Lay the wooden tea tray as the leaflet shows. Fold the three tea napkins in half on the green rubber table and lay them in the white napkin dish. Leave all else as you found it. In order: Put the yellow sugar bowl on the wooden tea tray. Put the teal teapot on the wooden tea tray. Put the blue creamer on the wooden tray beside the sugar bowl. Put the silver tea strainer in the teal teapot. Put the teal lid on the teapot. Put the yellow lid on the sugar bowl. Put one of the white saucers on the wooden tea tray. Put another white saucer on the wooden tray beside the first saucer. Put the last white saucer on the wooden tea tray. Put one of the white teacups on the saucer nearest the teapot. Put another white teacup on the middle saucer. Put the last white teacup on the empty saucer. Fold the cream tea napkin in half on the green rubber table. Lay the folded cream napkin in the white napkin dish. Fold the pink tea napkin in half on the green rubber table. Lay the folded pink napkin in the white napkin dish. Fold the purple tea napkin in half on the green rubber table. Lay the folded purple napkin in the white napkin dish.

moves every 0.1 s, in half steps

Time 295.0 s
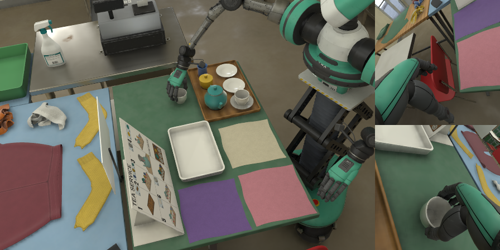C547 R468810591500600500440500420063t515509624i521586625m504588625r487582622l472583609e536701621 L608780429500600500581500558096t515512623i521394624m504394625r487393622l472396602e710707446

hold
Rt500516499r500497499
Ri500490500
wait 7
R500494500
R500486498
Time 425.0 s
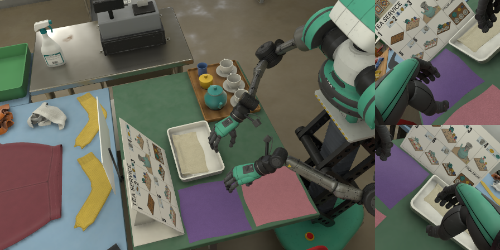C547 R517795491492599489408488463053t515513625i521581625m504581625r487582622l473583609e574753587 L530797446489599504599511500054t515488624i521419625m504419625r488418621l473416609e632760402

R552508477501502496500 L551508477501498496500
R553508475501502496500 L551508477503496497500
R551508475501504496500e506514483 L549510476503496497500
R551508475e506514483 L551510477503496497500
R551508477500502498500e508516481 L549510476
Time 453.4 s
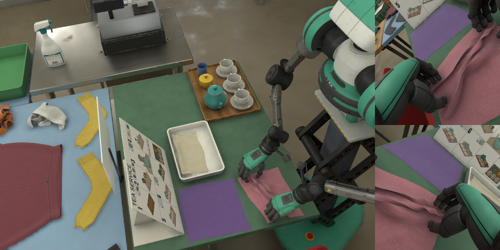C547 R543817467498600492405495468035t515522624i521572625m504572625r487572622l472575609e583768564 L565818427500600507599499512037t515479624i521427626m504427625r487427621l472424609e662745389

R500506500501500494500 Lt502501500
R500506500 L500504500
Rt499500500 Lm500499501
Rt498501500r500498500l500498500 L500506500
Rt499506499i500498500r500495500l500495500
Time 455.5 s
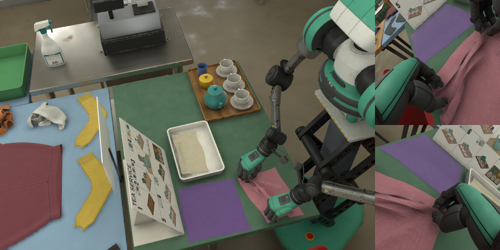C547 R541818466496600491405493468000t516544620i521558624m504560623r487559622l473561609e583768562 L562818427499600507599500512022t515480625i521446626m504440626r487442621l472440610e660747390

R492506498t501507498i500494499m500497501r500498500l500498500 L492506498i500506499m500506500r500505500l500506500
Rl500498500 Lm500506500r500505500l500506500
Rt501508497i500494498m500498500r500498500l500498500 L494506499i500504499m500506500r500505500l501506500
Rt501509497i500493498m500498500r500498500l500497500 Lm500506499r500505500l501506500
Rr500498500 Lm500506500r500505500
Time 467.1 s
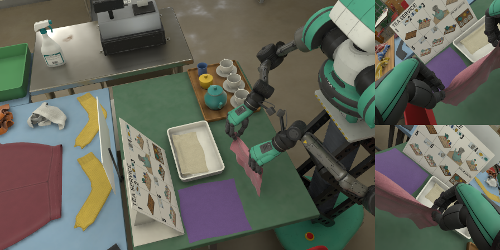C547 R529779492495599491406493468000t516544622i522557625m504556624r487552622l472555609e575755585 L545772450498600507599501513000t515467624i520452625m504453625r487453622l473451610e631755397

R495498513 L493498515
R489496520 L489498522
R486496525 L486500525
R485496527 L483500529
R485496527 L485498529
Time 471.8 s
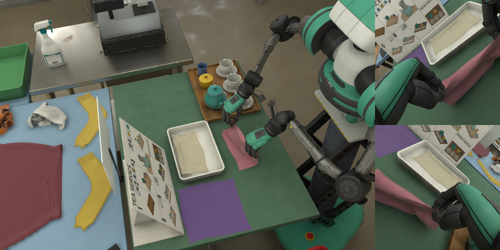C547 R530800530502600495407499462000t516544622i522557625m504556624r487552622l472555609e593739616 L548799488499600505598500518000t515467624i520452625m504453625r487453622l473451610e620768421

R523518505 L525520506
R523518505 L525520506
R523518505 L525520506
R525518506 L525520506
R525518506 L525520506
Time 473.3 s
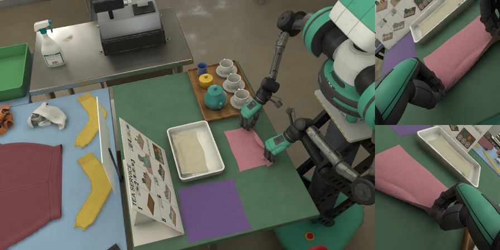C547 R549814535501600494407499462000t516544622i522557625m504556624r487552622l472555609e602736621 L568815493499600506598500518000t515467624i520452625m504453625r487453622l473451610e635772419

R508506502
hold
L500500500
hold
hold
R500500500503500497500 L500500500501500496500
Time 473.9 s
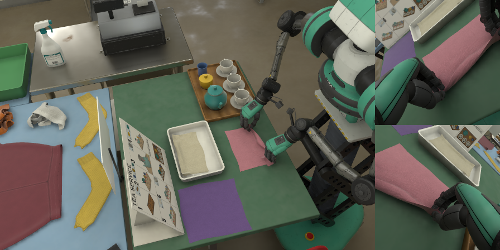C547 R550815535502600494407499462000t516544622i522557625m504556624r487552622l472555609e603736621 L569816493499600505598500518000t515467624i520452625m504453625r487453622l473451610e635771419

R498502500504500493500 L500502500502500492500
R498504500505500489500 L498506498501502488500
R498506498505500487500 L497506497501502486500
R498504498505500487500 L498504500501500488500
R498502500504500491500 L500504500502500490500
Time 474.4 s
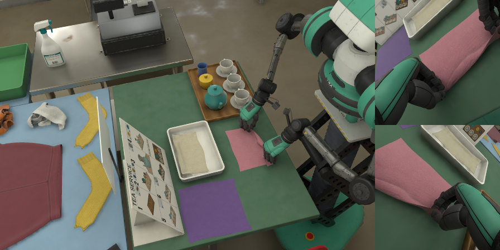C547 R550816535512599499408510463000t516544622i522557625m504556624r487552622l472555609e600739619 L569817493509599507598490517000t515467624i520453625m504453625r487453622l473451610e633772420

R500502500
hold
hold
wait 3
L500500500
L500502500
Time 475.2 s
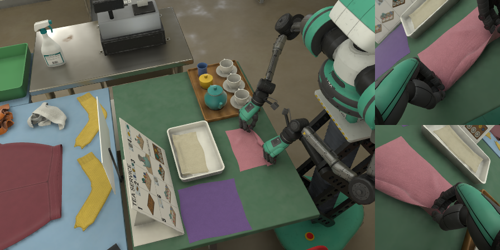C547 R550816535513599500408512463000t516544622i522557625m504556624r487552622l472555609e600739618 L569818493511599507598488517000t515467624i520453625m504453625r487453622l473451610e633772420

hold
R500502500 L500502500
L500502500
L500502500
L500502500
L500502500
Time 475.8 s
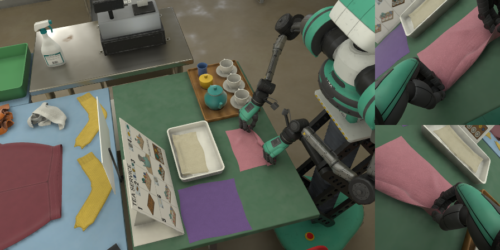C547 R549817535513599500408512463000t516545622i522557625m504556624r487552622l472555609e600739618 L569818493511599507598488517000t515467624i520453625m504453625r487453622l473451610e633772420

hold
hold
hold
R502502500 L500502500
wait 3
R502500500500500498500t501505498i499494498m500499500r500503500l500502501 L508500502t501486495i500507497m501501499r500498501l499497500
R502498500501500496500t500490502i499507501m500511502r500510501l497513503 L516498502500500498500t500500499i501490502m500486502r499487502l496489502
R502498500503500497500t499470503i499523501m500522502r500529501l498525502 L512498501499500496500t500519501i501473503m500468503r498470502l497472502
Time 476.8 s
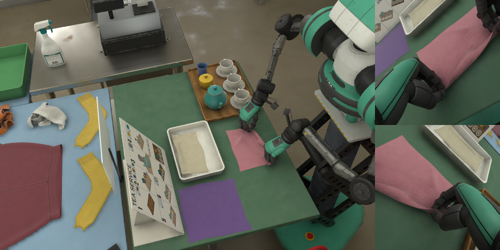C547 R550816535515599501408514463004t516541622i521560625m504561625r487558622l471562611e600739618 L571818494512599508598487517002t516466623i521449625m504448625r487446623l470445611e634772420

R502498500503500497500t499462503i500525501m500526501r500532500l501526500 L506498501499500496500t500527501i500462502m500465502r499462500l500465500
R502498500i500523500m500522500l502521498 L500498500501500496500t500526501i499470500m500470500r501473498l502474499
R502502502501500496500i500518499m500521500l502512497 L498502498501500496500i499473497m501477498l501486498
R500502502i500514498m500517499r500504499l501507498 L498506498501500496500i499480496m500479497r501495498l502494498
R500502502501500496500i500512498m500515499 L498504498501500494500t500501500i500484497m500483498
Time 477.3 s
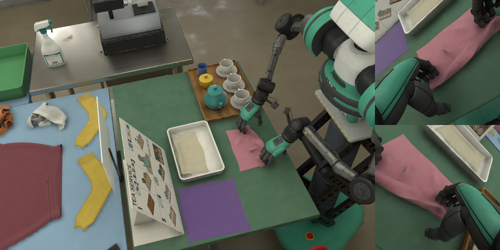C547 R551816535517599502409516463068t515506625i521590625m504588624r487587622l473587610e599739618 L572817494515599508597484516069t515494625i520409624m504411623r487413621l471412610e634772420

R500504500501500494500 Li500490498m500487499
R500502500m499508501 L498504498501502496500
R502502502501500496500i500500501 L500504498501502494500i501500500m500495501
R502502502503500495500i500497501m499505502 L498502500499500494500i501504501m500496502
Ri500494501m499504502 L498502500499500494500i500507502m499498503
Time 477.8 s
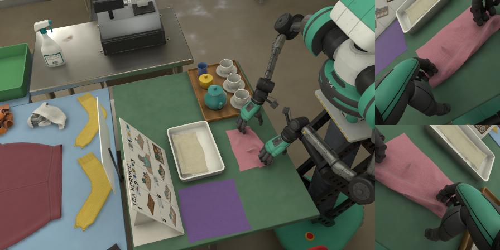C547 R552815535520598503409520463072t515506625i521592625m504593624r487588621l473590609e599739618 L572817494518598508597481516073t515494625i521405623m505406623r487412621l472411609e633772421

R502504502501500494500i500494501m499502502 L500504498501500494500i500508502m499500503
R501504504m500501502 L500504498i500506502m499501503
R503504505501500494500m500500502 L500504498501500494500i500504501m499502503
R503504505503500495500m500498502 L502506498502500492500m499503502
R503504503504500493500 L504506499m499503502
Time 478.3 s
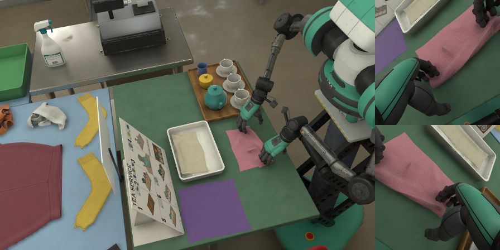C547 R552814536522597504410522463070t515506625i521587626m505594626r487588621l473590609e598738618 L572816493520597509596478515069t515494625i521413626m504407626r487412621l472411609e632772421

R505504503m499495501 L504506499500500492500m499504501
R507506506501500494500m499494501 L504506499m499506501
R505504505502500492500m499494500 L504506499500500492500
R505504503m499494500 L506504499502500492500m499506500
R503502503501500494500 L504504499m500505500
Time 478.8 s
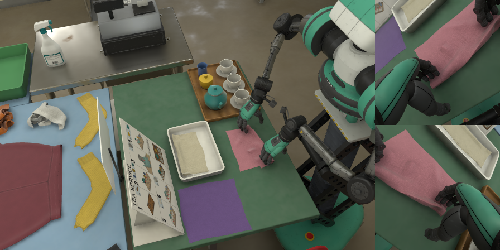C547 R553814536525597505411525463067t515506625i521587626m504588626r487588621l473590609e598738618 L572815493524597509596475515067t515494625i521413626m503412626r487412621l472411609e632772421

R503500503503500495500m500497500 L504502499501500494500
L502502498
Lm500501500
Rm501500500
Rm500501500 Lm500499500
hold
Rm500502500
Lm500498500
hold
R502502500m501502500 Lm500497500
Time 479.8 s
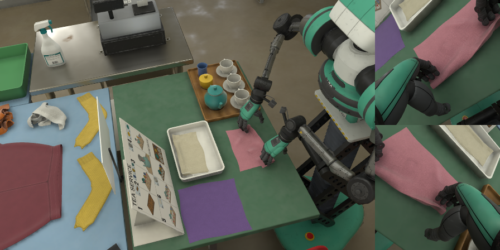C547 R553814537527596506411528463066t515506625i521587626m504586626r487588621l473590609e597739618 L573816493526596509595473515065t515494625i521413626m504414625r487412621l472411609e632772421

Rm501503499
R500502500
R496502499 L494502499
R492502498 L486502497m500497501
R492502498m499502501 L484504496
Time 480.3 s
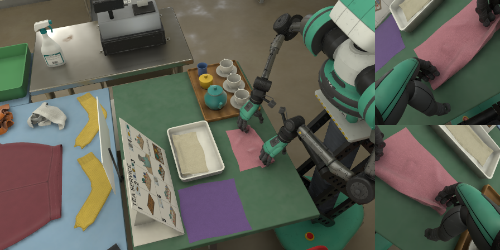C547 R553814537527596506411528463066t515506625i521586626m505587624r487588621l473590609e597739617 L572816493526596509595473515065t515494625i521414626m504414625r487412621l472411609e631772421

R490502498 L484504496m501496501
R490504500 L483504494i500498500
R490504500 L483504494m500493501
R490504500i501502500m500504501 L482506496
R490504500i501502499m500505501 L482506496i500497500m499492501
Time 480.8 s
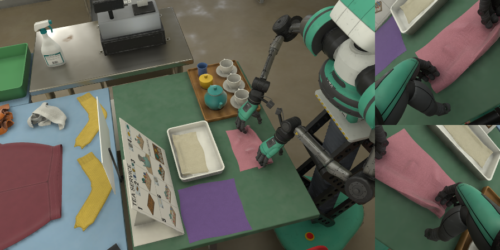C547 R551815536527596506411528463065t515506625i521586626m504585625r487588621l473590609e597740617 L568816492526596510595473515063t515494625i521415626m504416625r487412621l472411609e629771422

R490504500i501503499m500506501 L481504496i500496499m500491500
R488504499 L481506494
R488504499i500502500m499507501 L483506494m500491500
R490504500 L483506494
R490504500i499500500m499508501 L483506494i500497500m499491501
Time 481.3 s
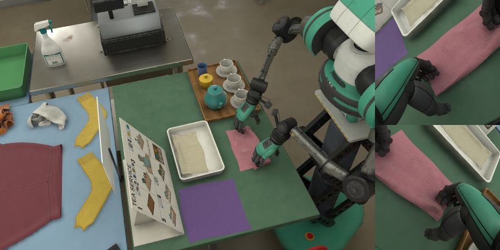C547 R549815536527596506411527463066t515506625i521588625m504585625r487588621l473590609e596741616 L564816491526596509595473515065t515494625i521413625m504414624r487412621l472411609e627771422

R489504502 L481506494
R489504502i499500501m500509502 L481506496m499491502
R488504499 L481506496i500498501
R488504499m500510501 L483506494m500491502
R488506499 L483506494
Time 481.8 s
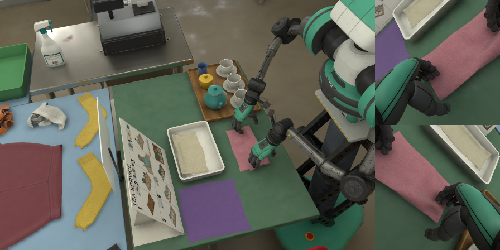C547 R546814535527596506411527463066t515506625i520587626m504586625r487588621l473590609e595742615 L560816490525596509595473515066t515494625i521412626m504414625r487412621l472411609e625771423

R488506499i501500500 L481506494m500490501
R488504499m500510501 L481506494
R487504501i501500499 L481506494
R489504502 L481506494i501499500
R490506500m499510501 L481506494
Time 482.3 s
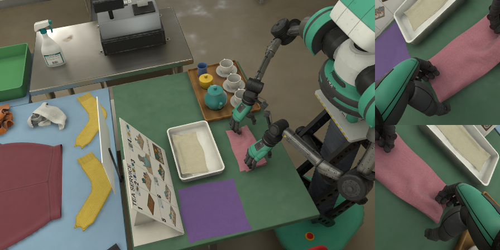C547 R544814535527596506411527463066t515506625i522587625m504587625r487588621l473590609e594743614 L555816489526596509595473515066t515494625i521412626m504413625r487412621l472411609e623770423

R488504499 L482506496
L488506497i500499499
Rm499509500
Li499500499
R498506502 Li499501500
Lm500490501
Rt500501500i499496501m500502501r500497500l500498500 Lt500499500i500505501m500498501r500504500l500503500
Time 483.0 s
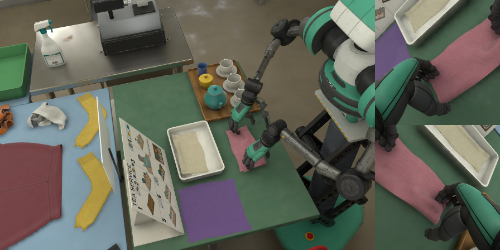C547 R543814535527596506411527463067t515506625i522587625m504589625r487588621l473590609e594743613 L554816488526596509595473515066t515494625i521412625m504413625r487412621l472411609e622770424

R498502502t500507500i499490501m500493501r500491500l500493500 L498502500t500493500i500510501m500507501r500509500l500509500
R498498502t500511499i500489500m500488500r500488500l500490500 L498496500t500490500i500512500m500511500r500512501l500511500
R498492502t500511500i500496500m500488500r500495500 L498488500t500490500i500504500m500511500r500505500l500505500
R500484500t500503500i500496500m500495500r500496500l500499499 L500480500t500497500i500504500m500506500r500505500l500503500
R502482500t500503500i500498500m500497500l500498500 L502478500t500497500m500502500
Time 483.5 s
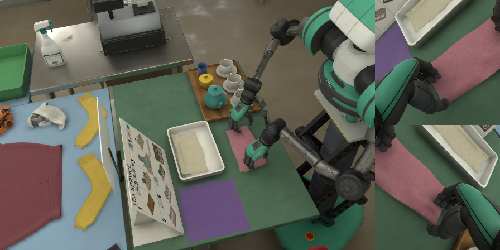C547 R543813535528596506411528463046t515516624i521578626m504578625r487578621l473579609e593743614 L553814488526596509595472515046t515484625i521422626m504423626r487422622l472421609e622770424

R502482500t500502500i500496500r500493500l500494500 L504480501t500499499r500506500l500505500
R502484500t501512498i500493499m500496499r500493500l500493500 L508484502499500504500t500490498i500506499m500504499r500501500l500501500
R504488501498500502500t500501500i500498500m500499500r500499500l500499500 L512490503498500508500t500498500i500501500m500501500
R510492502496502507500i500502500r500503500l500503500 L518494502497500512500i500499500
R514494503494504515500 L522496503499502514500t500504501
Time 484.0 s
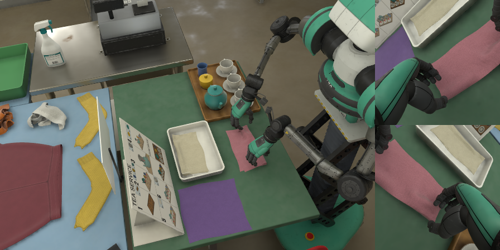C547 R544809535525597505410525463038t515521624i521573625m504575625r487574622l473576609e594740616 L556810489521597508596478515039t515480624i521426626m504426625r487425621l472423609e624770422

R518494504492506519500 L525498506498502516500t500502500m500499500
R519496504492504517500 L523498505497502514500
R516500504495504513500 L519500504500502510500
R510500500496502509500 L512500503500500508500
R506500499 L506500501
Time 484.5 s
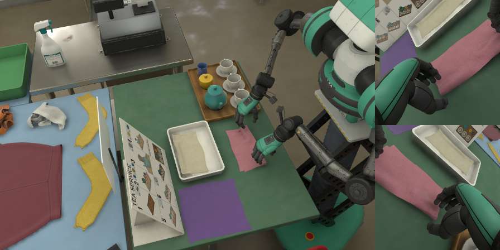C547 R547808536512599499407511466042t515518624i521575626m504575625r487576622l473577609e599735620 L561810490510599507598489514042t515482624i521425626m504425625r487425621l472423609e629770419

R502500500500500502500
hold
hold
hold
R500502498 L504500501
R503506497 L508502502
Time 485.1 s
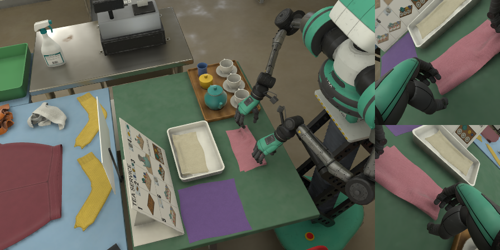C547 R548808536511599498407509465042t515518624i521575626m504575625r487576622l473577609e599735621 L561810490509599507598490514042t515482624i521425626m504425625r487425621l472423609e630771419

R503508495 L512506503
R503510495 L511508505
R500512498 L509510504
R500514498 L507512504
R500514498 L506514501
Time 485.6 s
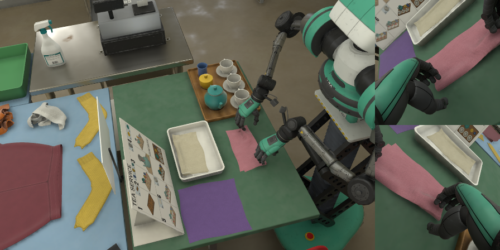C547 R548811535511599498407509465042t515518624i521575626m504575625r487576622l473577609e600737619 L564812491509599507598490514042t515482624i521425626m504425625r487425621l472423609e632771420

R500514500 L502516498
R500514502 L500516498
R500514500 L500516500
R500510500 L500512500
R500508500 L500508500
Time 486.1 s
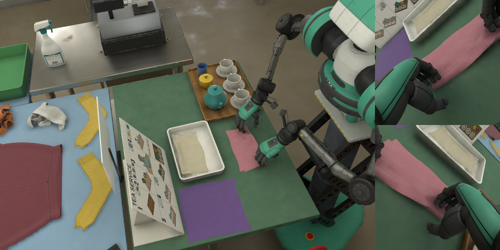C547 R548815535511599498407509465042t515518624i521575626m504575625r487576622l473577609e601739619 L564816491509599507598490514042t515482624i521425626m504425625r487425621l472423609e633771420

L500504500
hold
hold
L500500500
R500500500 L500502500
R502502500
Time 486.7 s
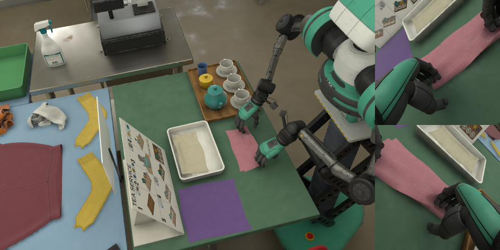C547 R548816535511599498407509465042t515518624i521575626m504575625r487576622l473577609e601740618 L564817491509599507598490514042t515482624i521425626m504425625r487425621l472423609e633771420

L500502500
R500502500 L500502500
R500502500 L500502500
R498502500 L498502500
R494502499 L492502500
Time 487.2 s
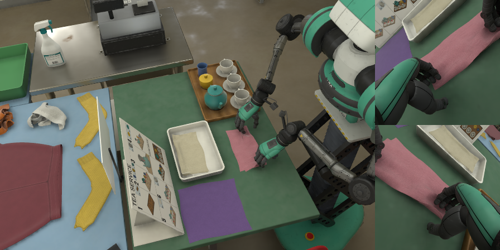C547 R548816535510599498407509465042t515518624i521575626m504574625r487576622l473577609e601740618 L564818491509599507598490514042t515482624i521425626m504425625r487425621l472423609e633771420

R492502500 L486502499
R490502500 L484502498
R490502500 L484502498
R490502500m500503501 L484502500m499498500
R490502500 L484502500m499497501
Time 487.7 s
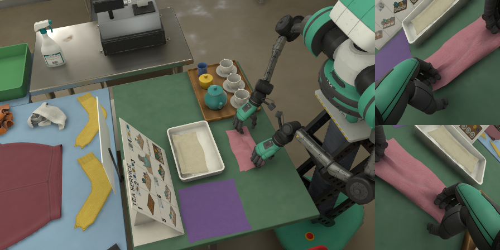C547 R545816535510599498407509465041t515518624i521575626m504573625r487576622l473577609e600741617 L560818491509599507598490514041t515482624i521425626m504426625r487425621l472423609e631771421

R490502500m500504501 L484502498
R488504499 L484502498m500497501
R488502499m500505501 L484504498m500496501
R490502500 L484502498
R490504500m500506501 L484502498m500495501
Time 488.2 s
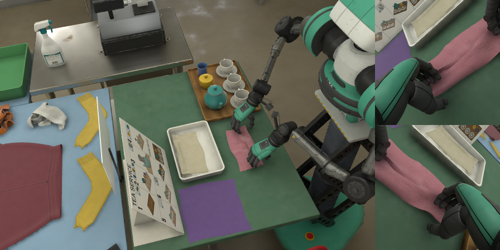C547 R543816534510599498407509465041t515518624i521575625m504574625r487576622l473577609e599742617 L556818490509599507599490514041t515482624i521426626m504426625r487425621l472423609e628771422

R490502500 L482502500
R487502501m500506502 L482504498i501498499
R487504501 L484504498
R488504499 L484502498m500496502
R490502500 L484502498i500499500
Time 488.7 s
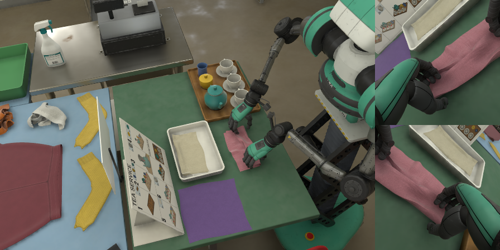C547 R540816534510599498407509465042t515518624i521575625m504575625r487576622l473577609e598742616 L551818490509599507599490514042t515482624i522424625m504425625r487425621l472423609e626771423

R490502500 L484502498i499501501m501495502
R492504500m499506502 L488504499
L492504500
Lm500494502
R498504502
hold
Lm499494502
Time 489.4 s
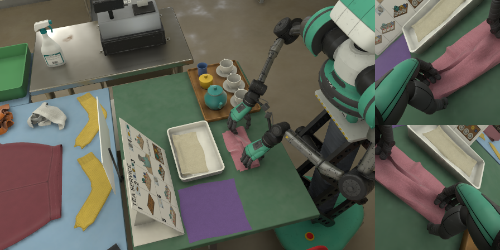C547 R539816534510599498407509465042t515518624i521575626m504575625r487576622l473577609e598743615 L549818490509599507599490514041t515482624i521425626m505426625r487425621l472423609e625771424

R498504502500500502500 L500504500500500502500m499493502
R500506502497502505500m500507502 L500506500499500506500
R502508502496502509500 L502506500498500508500
R502508502495500511500 L502508498498500510500
R502508500495500511500 L502508498498500510500
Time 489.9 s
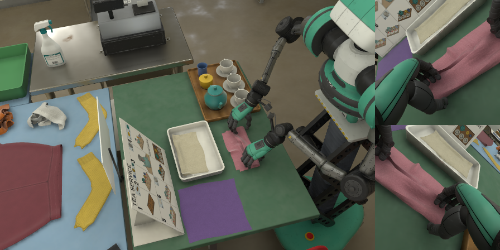C547 R539817534502600495406500466042t515518624i521575626m504576625r487576622l473577609e600742617 L550818490501600505599498514042t515482624i521425626m504424625r487425621l472423609e626771423

R502508500495502511500 L502508500500500510500
R502508500496502507500m499506502 L500508500500500508500
L500506500499500504500
R498508500500500500500
Rt501500500 Lm500497501
R500508502m500504501
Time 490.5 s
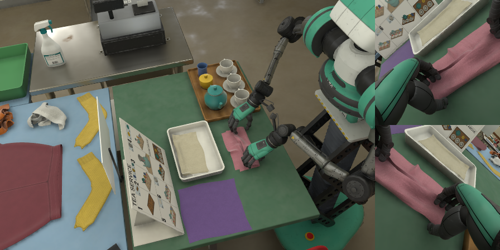C547 R539817534497600493406494466043t514518624i521575626m504577626r487576622l473577609e602743617 L550818490496600505599503514043t515482624i521425626m504422626r487425621l472423609e628772423

Lm500498501
Rm500503501 Lm500499500
R500506502
Rm500502501
Rt501501501 Lm501500500
R500504500m500501501 L500504498
Rt502501500 Lt499499501m500501500
L500506500
R500506500m500501500 Lm499502500
Rt500499500m500500499
hold
Rt499499500
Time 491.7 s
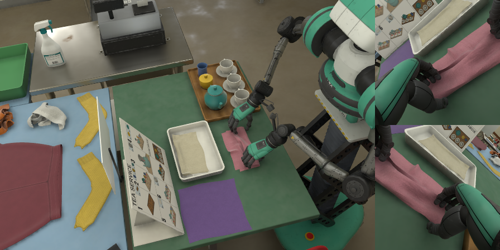C547 R539817534497600493406495467042t516519624i521575626m504577625r487576622l473577609e602742617 L550818490497600505599503514042t515482625i521425626m504424626r487425621l472423609e628772423

Rm500499500 Lt499500500
Lt500500499
Rt499499500 L500506498
R500504502500500498500m500499500 L500506498500500498500
R500506502501500496500m500498500
R500506500501498496500t498498500 L500504498499500496500
hold
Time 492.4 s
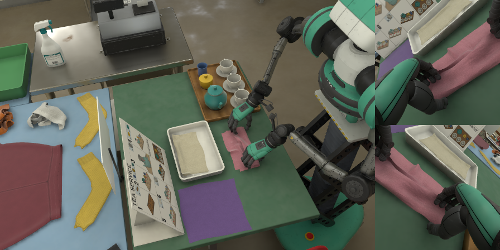C547 R539817534499600493406496466043t515518624i521575626m504576625r487576622l473577609e602742617 L549818490498600505599501514042t515482624i521425626m504425625r487425621l472423609e628772423

R502504502500500498500t499499500 L502506500m501500500
R502506502t500501500
R502506500t501501500
Rm500499501
hold
Lm499500501
hold
Rm500499501
R504506501t500505500i500495500m500495500r500495500l500496500 Lt500496501i500506500m500504501r500505500l500505500
